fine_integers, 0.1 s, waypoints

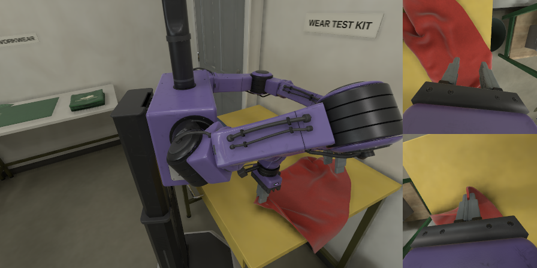R 278 -111 904, -8 -4 -100, -34 94 -1, 3. L 541 -59 982, 13 -12 -98, 10 -99 13, 47. Base. Camera 89 -605 1502, 0 85 -53, 100 -4 -8
27776,-11115,90370,5183,-30078,382,311,54129,-5940,98167,30079,1590,1905,4707,0,0,0

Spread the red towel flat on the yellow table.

27848,-11207,90406,5123,-30061,423,166,54220,-5950,98226,30079,1589,1905,4707,-1,0,7
